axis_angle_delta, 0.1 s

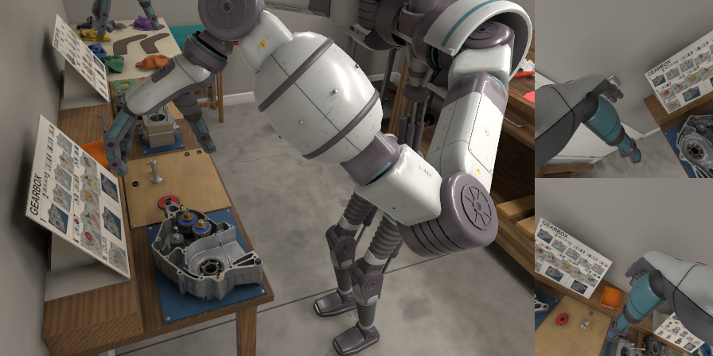R 731 -295 545, 0 0 -100, 100 0 0, 112, tips 21 -14 152, 27 129 154, 6 108 152. L 730 302 520, 0 0 -100, -100 0 0, 119, tips 22 14 152, 30 -130 154, 6 -130 154. Base. Camera 773 870 895, -29 -74 -61, -94 35 3

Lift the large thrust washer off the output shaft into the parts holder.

right position: 0.0 0.0 0.0; gripper: 8.7; thumb: 0.0 0.0 0.0; index: -0.6 0.0 -0.1; middle: 0.2 -5.1 -5.1
left position: 0.0 0.0 0.0
base: 0.0 0.0 0.0
